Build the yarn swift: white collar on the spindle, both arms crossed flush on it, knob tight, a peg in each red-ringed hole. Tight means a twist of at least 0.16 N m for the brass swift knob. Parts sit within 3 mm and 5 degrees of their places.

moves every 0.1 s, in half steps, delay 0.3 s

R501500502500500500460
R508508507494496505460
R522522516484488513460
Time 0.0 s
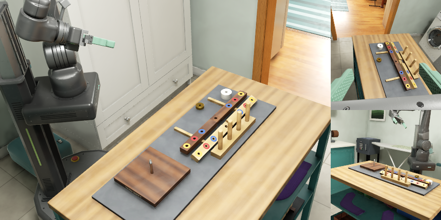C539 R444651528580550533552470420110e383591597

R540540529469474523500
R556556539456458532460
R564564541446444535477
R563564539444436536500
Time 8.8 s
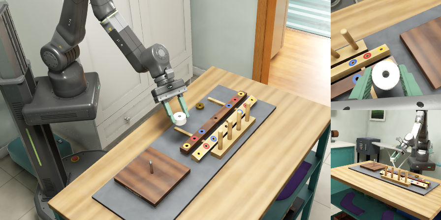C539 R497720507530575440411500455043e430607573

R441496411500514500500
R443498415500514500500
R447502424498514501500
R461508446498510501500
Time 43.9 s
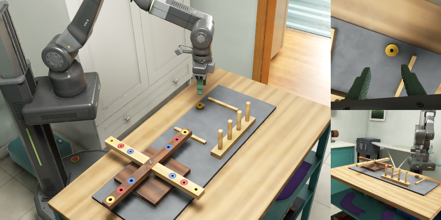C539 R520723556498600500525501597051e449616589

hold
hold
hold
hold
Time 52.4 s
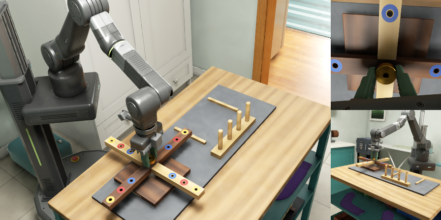C539 R472729472500600500562500579032e432626543

R498502501500616500500
R498500501500616500500
R498500501500616500500
R498500501500614500500
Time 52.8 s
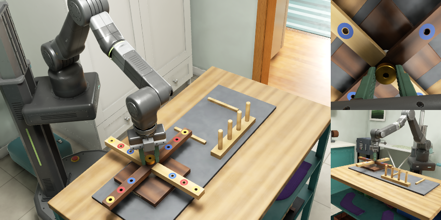C539 R472729471500600500600500507032e432626543

R498500501500614500500
R498500501500614500500
R498500501500616500500
R498500501500616500500
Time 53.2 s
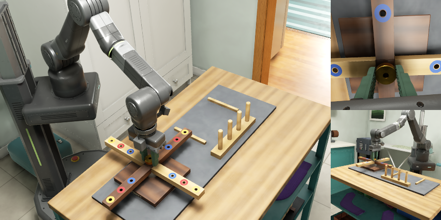C539 R472729472500600500572500431032e432626543

R498500501500614500500
R498500501500614500500
R498500501500608500500
R498500501500570500500
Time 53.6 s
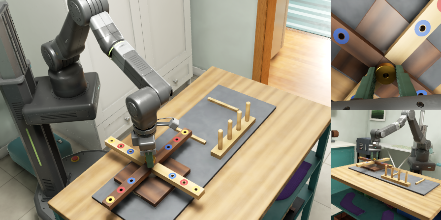C539 R472729472500600500497500400032e432626543

hold
hold
hold
R498500501500500500510
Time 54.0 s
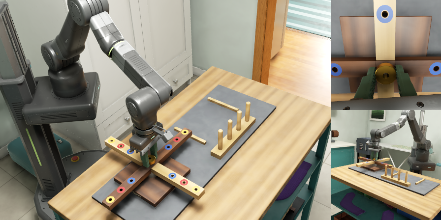C539 R472729472500600500440500420032e432626543

hold
hold
hold
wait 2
R497498504499476498500
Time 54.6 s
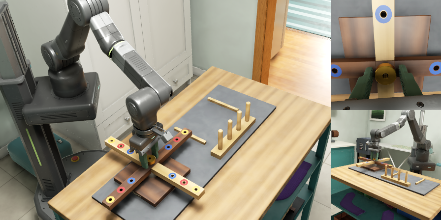C539 R472730471500600500440500420042e432626543

R496498502499432498500
R496498502500400500500
R498498501500388500500
R499498503500386500500
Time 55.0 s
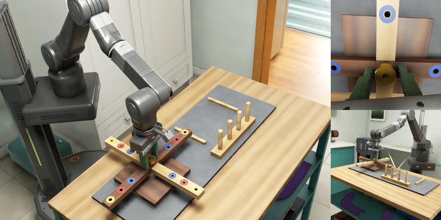C539 R472730471501600500451500413042e432626543

R499498503498386501500
R499498503498386501500
R498498501500386500500
R498498501500386500500
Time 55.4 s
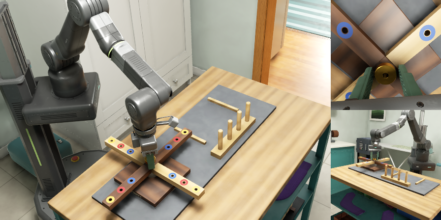C539 R471730471500600500530500405042e432626543

R496498502500386500500
R497498504500388500500
R499498503500388500500
R499498503500386500500
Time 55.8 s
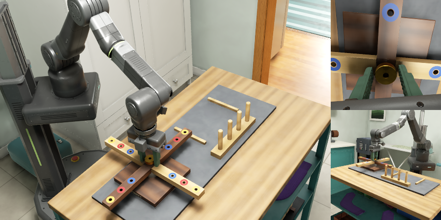C539 R472730471500600500591500458042e432626543

R498498501500386500500
R498498501500386500500
R498498501500386500500
R499498503500388500500
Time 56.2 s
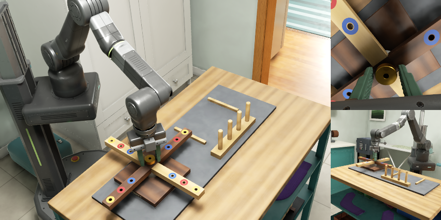C539 R472730472500600500592500539042e432626543

R497498504498388501500
R498498501498386501500
R498498501500386500500
R498498501500386500500
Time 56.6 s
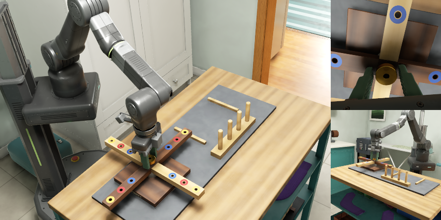C539 R472730471500600500533500594042e432626543

R497498504499386498500
R497498504500386500500
R498498501500388500500
R500498500500388500500
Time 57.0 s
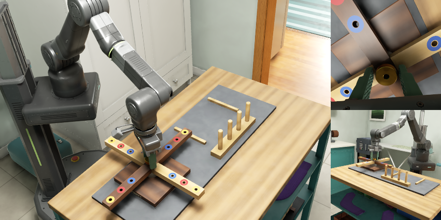C539 R472730471500600500451500587042e432626543

R498498501500386500500
R497498504500386500500
R499498503499386498500
R499498503499412498500
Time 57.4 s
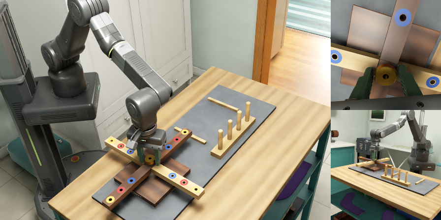C539 R472730471500600500403500523042e432626543

R498498501500456500500
hold
hold
R496498502499500498460
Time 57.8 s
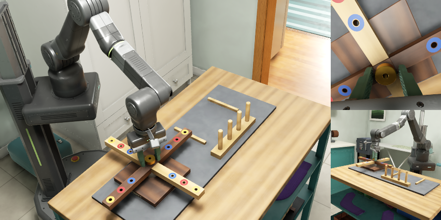C539 R472730472500600500411500455042e432626543

R497498504499500498460
R499498503500502500460
hold
R498498501500500500460
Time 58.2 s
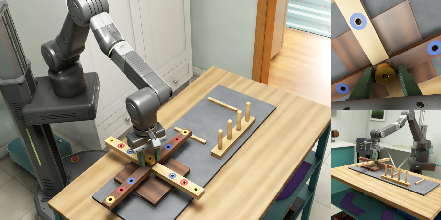C539 R471730471501600500412501453042e432626543

hold
R496498502500524500500
R496498502500568500500
R496498502500602500500
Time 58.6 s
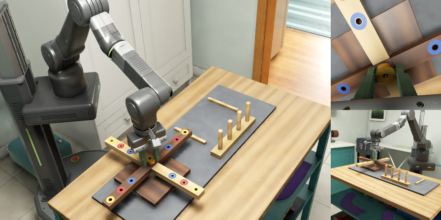C539 R472730472500600500412500453032e432626543

R496498502500612500500
R496498502500614500500
R496498502500614500500
R496498502500614500500
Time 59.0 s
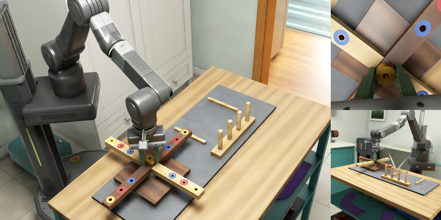C539 R472730472500600500400500505032e432626543

R496498502500614500500
R496498502500614500500
R496498502500612500500
R496498502500612500500
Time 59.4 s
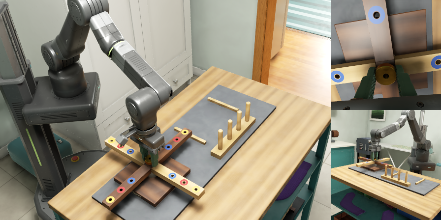C539 R472730472500600500437500577032e432626543

R496498502500614500500
R496498502500614500500
R496498502500614500500
R496498502500614500500
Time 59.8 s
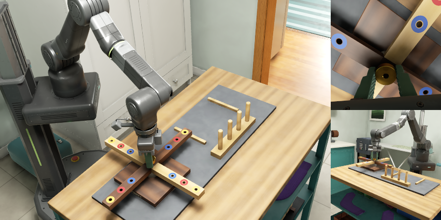C539 R472730472500600500514500599032e432626543

R496498502500614500500
R496498502500614500500
R496498502499614498500
R496498502499614498500
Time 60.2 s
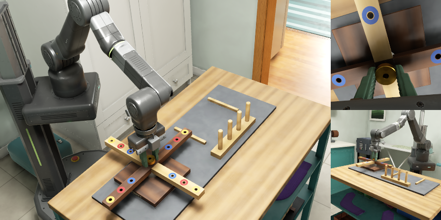C539 R472730472500600500583500555032e432626543

R496498502500612500500
R496498502502612499500
R496498502501614497500
R496498502500614500500
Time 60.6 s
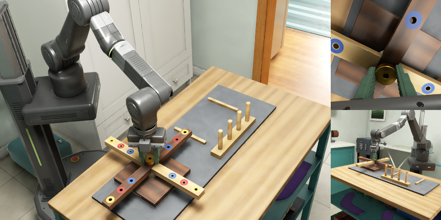C539 R472730472500600500597500475032e432626543

R496498502500614500500
R496498502500614500500
R496498502500614500500
R496498502500614500500
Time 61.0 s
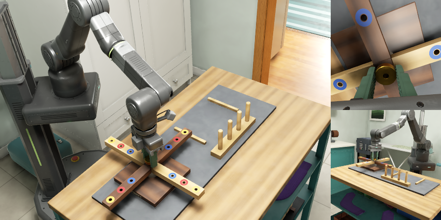C539 R472730472500600500547500412032e432626543

R496498502500614500500
R496498502500588500500
R496498502500544500500
hold
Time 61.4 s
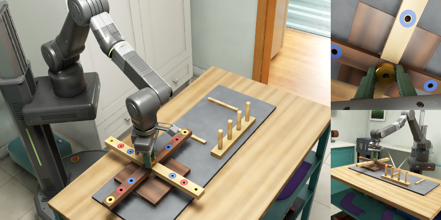C539 R472730472500600500466500406032e432626543

hold
R496498502500500500510
hold
hold
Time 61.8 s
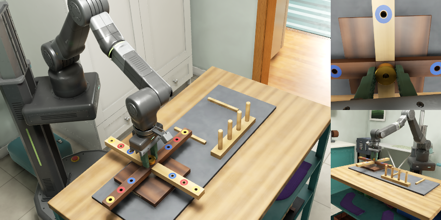C539 R472730472500600500439500421032e432626543

hold
hold
hold
R499498503500490500500
R498498501500452500500
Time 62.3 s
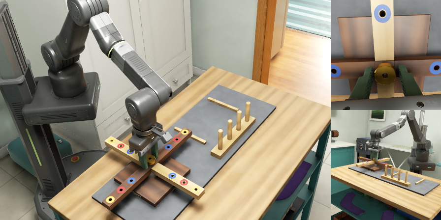C539 R471730471500600500439500421042e432626543

R498498501500412500500
R498498501500392500500
R499498503500388500500
R499498503499386498500
R499498503499386498500
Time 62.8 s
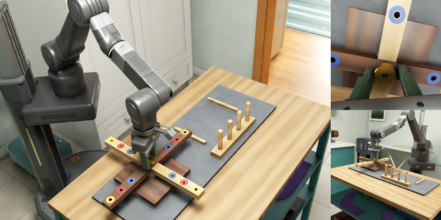C539 R471730471500600500469500405042e432626543

R498498501500386500500
R498498501498386501500
R498498501500386500500
R497498504500388500500
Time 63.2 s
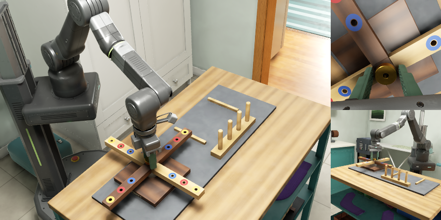C539 R472730471501600500549500413042e432626543

R497500504500388500500
R499498503500386500500
R498498501500386500500
R498498501500386500500
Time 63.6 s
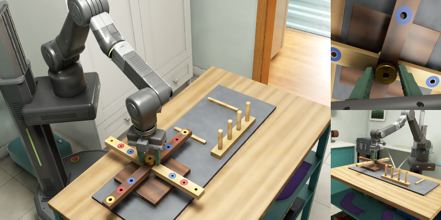C539 R471730471500600500598500478042e432626543

R498498501500386500500
R499498503500386500500
R497498504499388498500
R496498502499388498500
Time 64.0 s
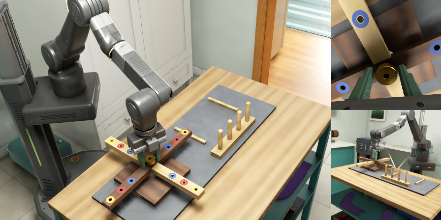C539 R471730471500600500582500558042e433626543

R498496501498386501500
R498498501498386501500
R499498503500386500500
R498498501500386500500
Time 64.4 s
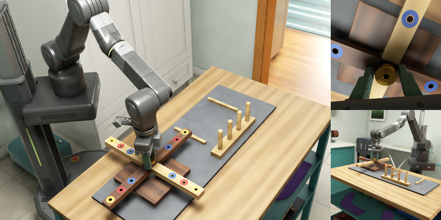C539 R471730472501600500512500599042e432626543

R498498501500386500500
R499498503500388500500
R499498503500388500500
R499498503499386498500
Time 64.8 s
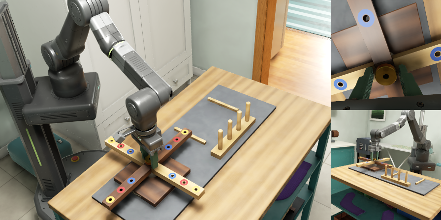C539 R472730471500600500434500575042e433626543

R496498502499386498500
R496498502500394500500
R498498501500434500500
R499498503500476500500
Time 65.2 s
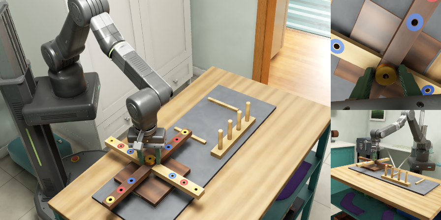C539 R472730471500600500400500502042e433626543

hold
R498498501500500500460
R498498501499500498460
R498498501499500498460
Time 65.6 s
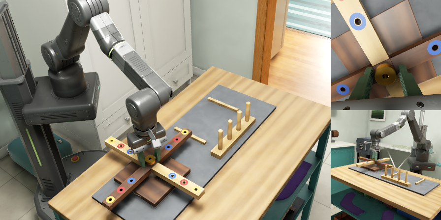C539 R472730471500600500412500453042e433626543

R497498504500500500461
R496498502
hold
R496498502498508501500
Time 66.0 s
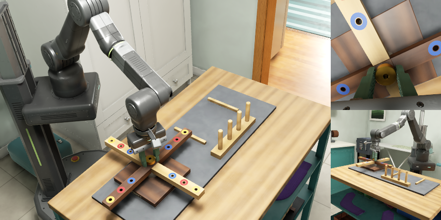C539 R472730471501600500412501453033e432626543

R496498502498546501500
R496498502500588500500
R496498502500610500500
R496498502500614500500
R496498502500614500500
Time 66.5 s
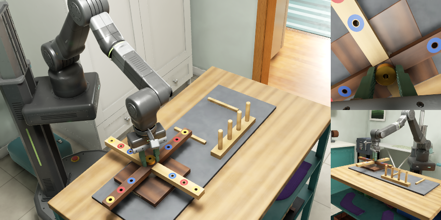C539 R472730471501600500406500465033e432626543

R496498502500614500500
R496498502500614500500
R496498502502614499500
R496498502502614499500
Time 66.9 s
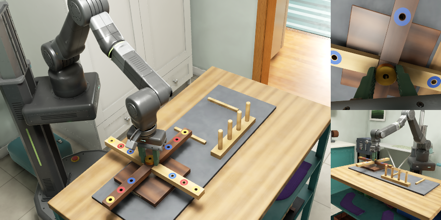C539 R472730471500600500410501544033e432626543

R498498501500614500500
R498498501500614500500
R498498501500614500500
R498498501500614500500
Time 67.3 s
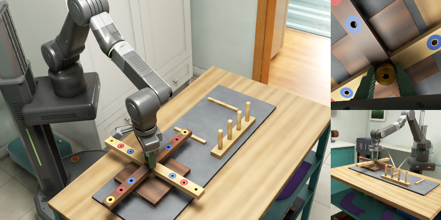C539 R472730472501600500473500596033e432626543

R498498501502614499500
R498498501502614499500
R498498501500614500500
R498498501500612500500
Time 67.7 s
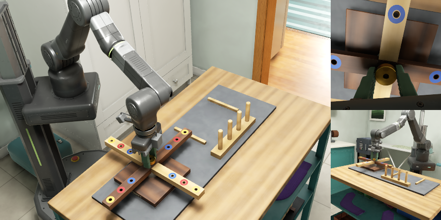C539 R472730472500600499554500584033e433626543

R498498501499612498500
R498498501499614498500
R496498502499614498500
R496498502499614498500
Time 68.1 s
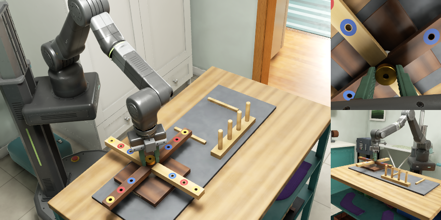C539 R472730472500600500599500517033e433626543

R496498502499614498500
R496498502499614498500
R496498502499614498500
R496498502499614498500
